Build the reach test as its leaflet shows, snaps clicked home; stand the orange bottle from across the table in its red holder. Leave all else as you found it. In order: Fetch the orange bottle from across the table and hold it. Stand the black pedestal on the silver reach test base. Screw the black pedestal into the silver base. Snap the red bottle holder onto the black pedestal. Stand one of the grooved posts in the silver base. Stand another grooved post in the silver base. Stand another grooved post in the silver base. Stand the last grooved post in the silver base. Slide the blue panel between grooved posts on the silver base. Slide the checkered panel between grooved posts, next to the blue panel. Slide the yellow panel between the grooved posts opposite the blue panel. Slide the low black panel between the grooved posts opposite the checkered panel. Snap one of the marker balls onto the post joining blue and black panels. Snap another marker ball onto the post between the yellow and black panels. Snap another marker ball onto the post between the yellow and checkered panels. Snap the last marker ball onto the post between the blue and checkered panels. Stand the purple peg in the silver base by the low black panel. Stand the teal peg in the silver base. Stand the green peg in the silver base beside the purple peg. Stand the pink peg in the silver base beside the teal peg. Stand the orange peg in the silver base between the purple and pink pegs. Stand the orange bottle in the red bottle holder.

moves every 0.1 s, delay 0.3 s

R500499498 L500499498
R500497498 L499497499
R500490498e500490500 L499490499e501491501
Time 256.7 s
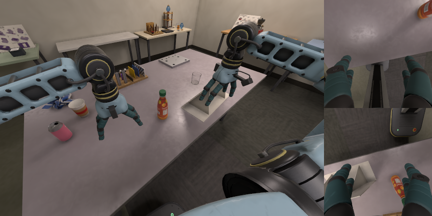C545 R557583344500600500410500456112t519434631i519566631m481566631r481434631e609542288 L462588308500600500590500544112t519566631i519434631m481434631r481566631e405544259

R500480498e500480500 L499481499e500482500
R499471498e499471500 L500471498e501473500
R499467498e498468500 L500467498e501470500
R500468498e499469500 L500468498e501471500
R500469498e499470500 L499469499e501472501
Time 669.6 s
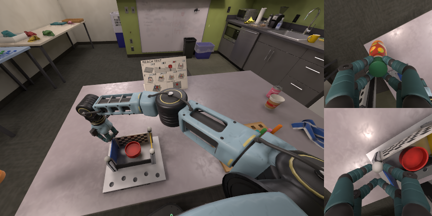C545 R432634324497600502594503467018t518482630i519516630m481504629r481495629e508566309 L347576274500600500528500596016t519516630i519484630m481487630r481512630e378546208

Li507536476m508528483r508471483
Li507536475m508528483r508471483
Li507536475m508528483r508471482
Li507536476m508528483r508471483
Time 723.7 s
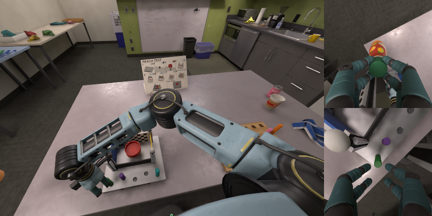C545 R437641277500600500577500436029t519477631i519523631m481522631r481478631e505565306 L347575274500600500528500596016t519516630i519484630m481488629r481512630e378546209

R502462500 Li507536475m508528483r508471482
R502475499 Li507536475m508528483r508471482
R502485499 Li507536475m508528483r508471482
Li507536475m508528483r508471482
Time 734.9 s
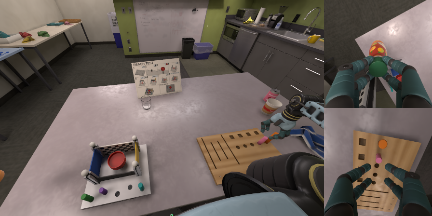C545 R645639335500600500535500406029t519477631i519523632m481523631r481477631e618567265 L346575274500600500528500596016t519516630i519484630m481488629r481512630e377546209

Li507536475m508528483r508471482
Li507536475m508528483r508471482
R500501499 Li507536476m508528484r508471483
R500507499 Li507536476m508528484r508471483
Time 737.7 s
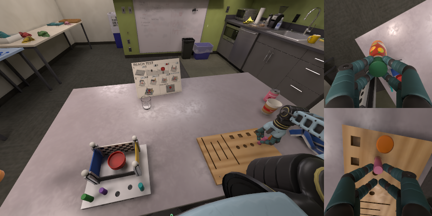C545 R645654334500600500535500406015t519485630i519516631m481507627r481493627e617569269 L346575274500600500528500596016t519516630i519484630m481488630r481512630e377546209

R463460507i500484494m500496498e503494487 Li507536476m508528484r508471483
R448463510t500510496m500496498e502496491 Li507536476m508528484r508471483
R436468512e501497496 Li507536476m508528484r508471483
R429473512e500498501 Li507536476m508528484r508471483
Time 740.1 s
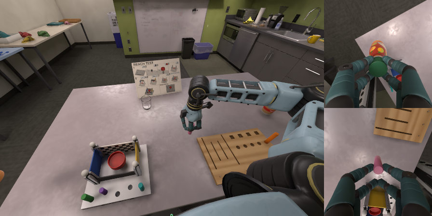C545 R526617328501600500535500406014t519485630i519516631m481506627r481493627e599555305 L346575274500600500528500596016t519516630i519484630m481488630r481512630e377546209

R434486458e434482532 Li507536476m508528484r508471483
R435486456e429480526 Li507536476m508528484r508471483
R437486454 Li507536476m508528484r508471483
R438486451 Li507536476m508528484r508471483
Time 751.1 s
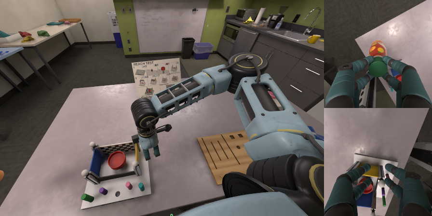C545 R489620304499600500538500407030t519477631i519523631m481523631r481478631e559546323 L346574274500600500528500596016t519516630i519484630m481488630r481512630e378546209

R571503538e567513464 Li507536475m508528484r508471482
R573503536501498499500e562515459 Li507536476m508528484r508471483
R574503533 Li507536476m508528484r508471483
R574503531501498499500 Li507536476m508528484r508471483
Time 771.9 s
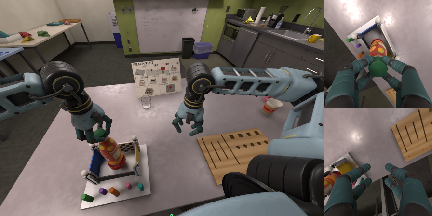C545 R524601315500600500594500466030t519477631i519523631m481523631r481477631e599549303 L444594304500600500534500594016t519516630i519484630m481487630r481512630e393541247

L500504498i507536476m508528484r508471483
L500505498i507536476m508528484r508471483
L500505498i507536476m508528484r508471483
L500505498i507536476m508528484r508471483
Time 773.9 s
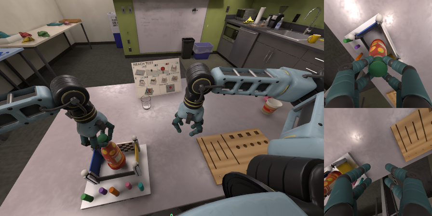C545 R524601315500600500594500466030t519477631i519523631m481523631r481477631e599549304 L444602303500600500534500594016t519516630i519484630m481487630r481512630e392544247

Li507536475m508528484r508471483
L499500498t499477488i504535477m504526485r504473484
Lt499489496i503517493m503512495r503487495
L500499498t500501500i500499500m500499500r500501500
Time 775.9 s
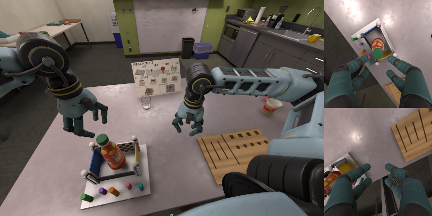C545 R524601315500600500594500466030t519477631i519523631m481523631r481477631e599549304 L444580303500600500534500594040t518528631i519472631m481472631r481528631e394536246

hold
hold
hold
hold
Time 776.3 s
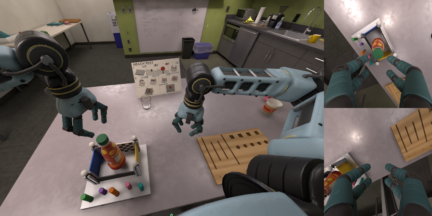C545 R524601315500600500594500466030t519477631i519523631m481523631r481477631e599549304 L444580303500600500534500594040t518528631i519472631m481472631r481528631e394536246

hold
hold
hold
hold
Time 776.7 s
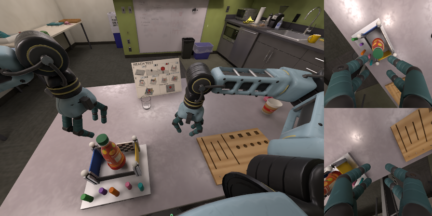C545 R524601315500600500594500466030t519477631i519523631m481523631r481477631e599549304 L443580303500600500534500594040t518528631i519472631m481472631r481528631e394536246

done
